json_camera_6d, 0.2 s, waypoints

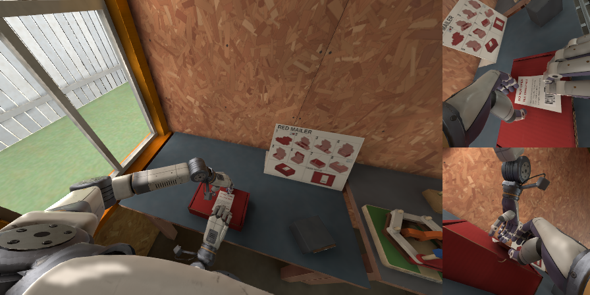R -5 276 637, 31 -20 93, 20 -94 -27, 17, tips 15 30 124, 21 62 126, 4 63 126, -12 63 121, -27 65 109. L 1 218 712, -7 71 70, -96 14 -24, 53, tips 15 -13 124, 21 -81 125, 4 -80 126, -13 -81 122, -27 -83 109. Camera 750, 0 -70 -72
{"right": {"position": [-0.005, 0.276, 0.637], "rotation": [-0.929, -0.269, 0.255, 0.199, -0.942, -0.269], "gripper": 0.017, "thumb": [0.015, 0.030, 0.124], "index": [0.021, 0.062, 0.126], "middle": [0.004, 0.063, 0.126], "ring": [-0.012, 0.063, 0.121], "little": [-0.027, 0.065, 0.109]}, "left": {"position": [0.001, 0.218, 0.712], "rotation": [0.270, 0.694, -0.668, -0.960, 0.142, -0.241], "gripper": 0.053, "thumb": [0.015, -0.013, 0.124], "index": [0.021, -0.081, 0.125], "middle": [0.004, -0.080, 0.126], "ring": [-0.013, -0.081, 0.122], "little": [-0.027, -0.083, 0.109]}}

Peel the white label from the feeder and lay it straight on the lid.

{"right": {"position": [-0.005, 0.276, 0.638], "rotation": [-0.929, -0.269, 0.255, 0.199, -0.943, -0.268], "gripper": 0.017, "thumb": [0.015, 0.031, 0.124], "index": [0.021, 0.063, 0.126], "middle": [0.004, 0.064, 0.125], "ring": [-0.012, 0.063, 0.121], "little": [-0.027, 0.065, 0.109]}, "left": {"position": [0.000, 0.221, 0.716], "rotation": [0.271, 0.693, -0.668, -0.959, 0.133, -0.251], "gripper": 0.055, "thumb": [0.015, -0.013, 0.124], "index": [0.020, -0.081, 0.125], "middle": [0.004, -0.083, 0.126], "ring": [-0.013, -0.081, 0.122], "little": [-0.027, -0.082, 0.109]}}
